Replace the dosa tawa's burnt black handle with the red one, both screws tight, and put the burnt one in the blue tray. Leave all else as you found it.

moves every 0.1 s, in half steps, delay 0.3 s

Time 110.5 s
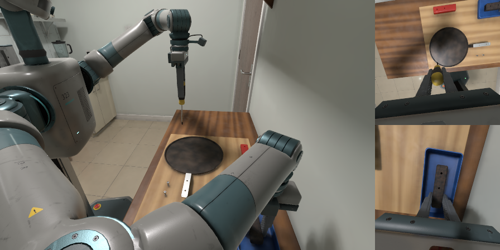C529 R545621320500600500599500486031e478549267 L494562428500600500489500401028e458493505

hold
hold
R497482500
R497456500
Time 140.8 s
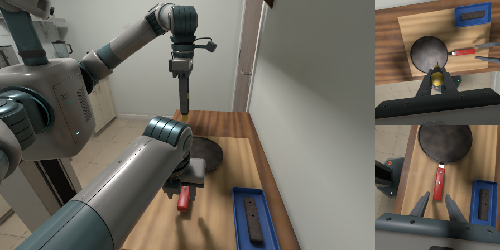C529 R496605336505593536599500487052e450548243 L498563390499600501488501401028e470491473

R497502489541500494500 L509512410e509520408
R498502490535500494500 L507520430e506522425
R498500493527502495500 L503522449
R498500496 L501520466
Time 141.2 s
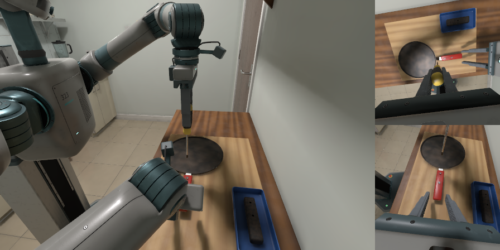C529 R495607334508581558599500487052e433549235 L501564369499600501487501401028e474493452

L500512479
hold
hold
hold
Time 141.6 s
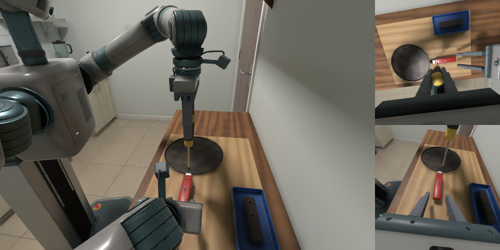C529 R496607332510571570599500486052e424549232 L502568360500600501487501401028e474496441

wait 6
R499496504
hold
hold
hold
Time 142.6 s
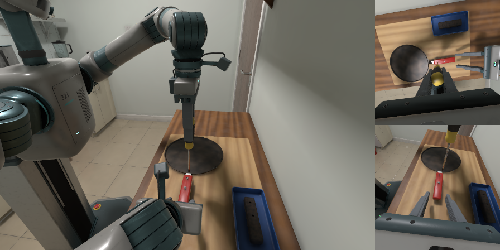C529 R496607332510571570599500486052e424549232 L502569359500600500487500401028e475497440

R499510516 L497498503500464500500
R501524528 L497498503500426500500
R502534537 L497498503500400500500e484474488
R503532535 L497498503500394500500
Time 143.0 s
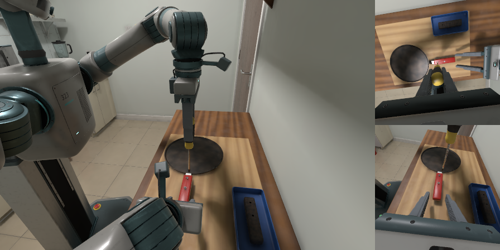C529 R496607333510571570599500486052e424549232 L502569359500600500488500401028e475497440

R503526530 L497496503500392500500
R501518523 L494496503500392500500e478468485
R499510516 L496498504500392500500
L497498503499398499500
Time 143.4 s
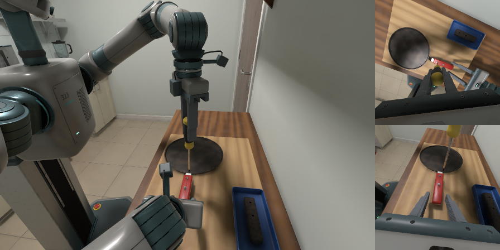C529 R496613339510571570599500486052e429551233 L502569359499600500546501411028e472493439

R497500503 L497498503499430499500
hold
L496498502500490500500
hold
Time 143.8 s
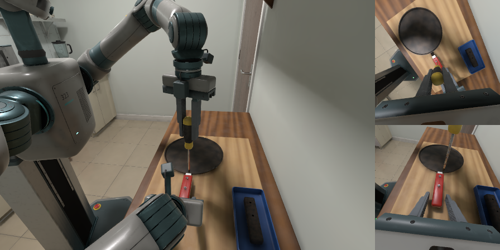C529 R497615341510571570599500486052e431553234 L502569359500600500590500456028e468487437

hold
R499498501500500500460
R499498501500500500460
R499498501500500500460
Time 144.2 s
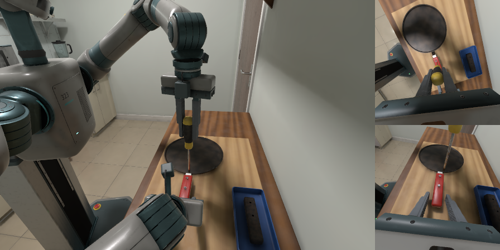C529 R497615341510571570599500486052e431553234 L502569359500600500593500464028e467485436

R499498501500500500490
R499498501500500500490
R499498501500500500490
hold
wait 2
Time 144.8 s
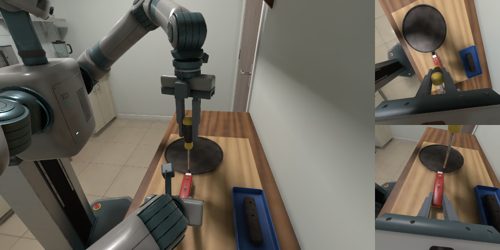C529 R497615341510571570599500486030e432553234 L501569359500600500593500464028e467485436

hold
L490516505e501502496
L485532508500498500500
L485530508500488500500
L492516506500478500500
L496508504500480500500
L496510502500488500500
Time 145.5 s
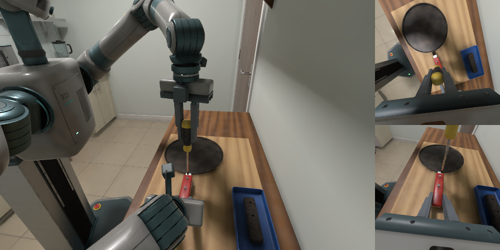C529 R497615341510571570599500486030e432553234 L500573360500600500594500465028e467485436

L496514502
L497514503500506500500
L499508501500546500500
L499506501500592500500e525538512
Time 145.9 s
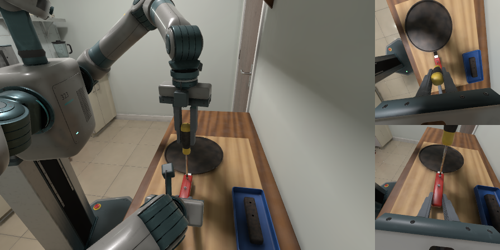C529 R497615341510571570599500486030e432553234 L500575360499600500597500475028e467485436

L500506500500622500500
L500506500499634501500e532550516
L500504500499636501500
L499504501499636501500
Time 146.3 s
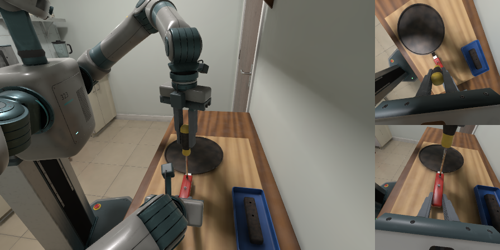C529 R497615341510571570599500486030e432553234 L500576360500600501583500444028e469488437

L497504500500636500500e527550509
L497504500500636500500
L497504500500636500500e520544502
L497504500500636500500
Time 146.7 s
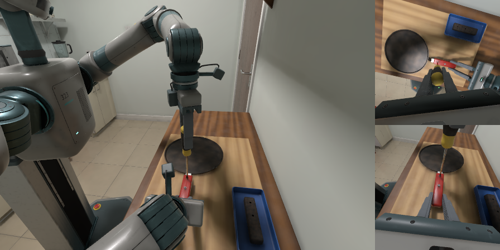C529 R497615341510571570599500486030e432553234 L500576360500600500515500401028e474496440

L496504502500638500500e517542502
L496504502500638500500
L497504503500636500500e516538501
L497504503500636500500
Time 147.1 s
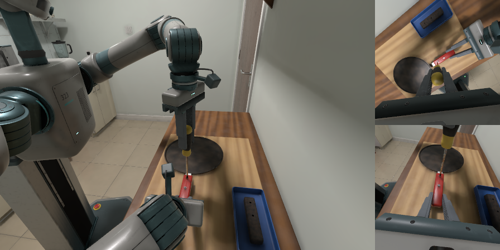C529 R497615341510571570599500486030e432553234 L500576359500600500437500423028e478503442

L497504503500636500500e513534498
L497504503501636499500
L497504503501636499500
L496504504501638499500e510534498
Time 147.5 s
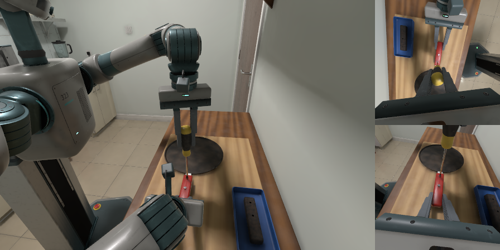C529 R497615341510571570599500486030e432553234 L499576359500600500400500496028e480509443

L497504506500638500500
L497504506500636500500e507528498
L499504504500636500500
L499504504499636499500e507526498
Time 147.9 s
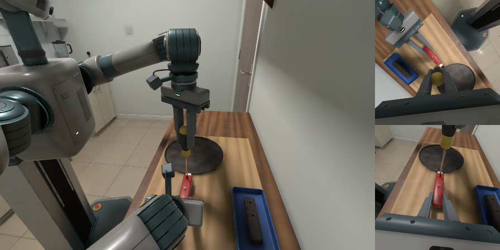C529 R497615341510571570599500486030e432553234 L499576359500600500430500571028e482515443

L499504504499636499500
L499504504499630499500
L499504504499590499500
L499504501500546500500
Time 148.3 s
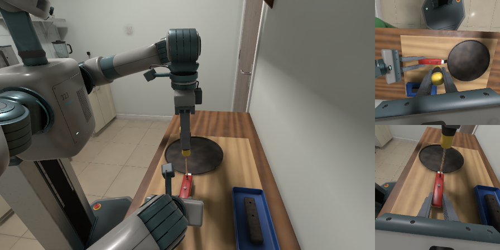C529 R497615341510571570599500486030e432553234 L499576360500600500506500600028e484519443

hold
hold
hold
L499496501
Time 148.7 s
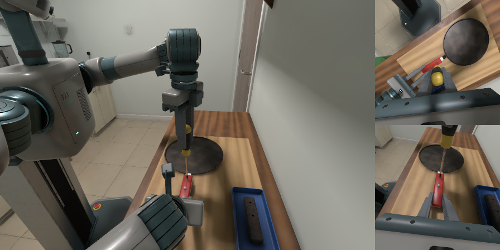C529 R497615341510571570599500486030e432553234 L499576360499600500553501585028e484523443

L499488501499494499500
L497488500499454499500e496482499
L497488500500410497500e494476497
L496494502500378500500e494474495
L497496500500368500500
